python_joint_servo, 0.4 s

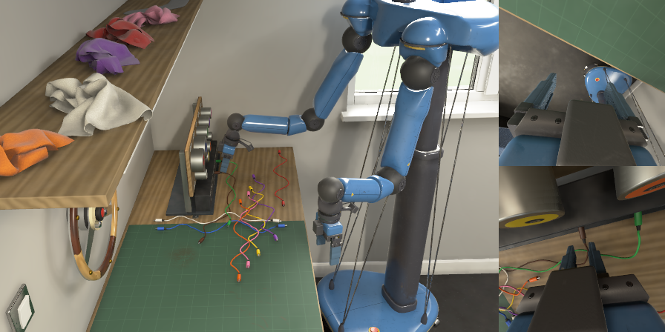R joints 13 20 77 -2 -82 6, 607 -346 927, 26 -9 -96, -33 -94 0, 27. L joints 25 9 105 0 -114 -25, 440 386 981, 0 0 -100, 0 -100 0, 94. Torso joints 801. Base. Camera 968 1510 1958, -22 -85 -48, -96 26 -3
right.servo_j([0.229, 0.355, 1.348, -0.030, -1.423, 0.107])
right.gripper.move(0.027)
left.servo_j([0.444, 0.153, 1.830, 0.000, -1.983, -0.444])
left.gripper.move(0.094)
torso.move(0.801)
base.move(0.000, 0.000, 0.000)

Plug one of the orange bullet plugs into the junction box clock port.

right.servo_j([0.026, 0.307, 1.456, -0.205, -1.566, 0.804])
left.servo_j([0.443, 0.154, 1.828, -0.001, -1.983, -0.443])
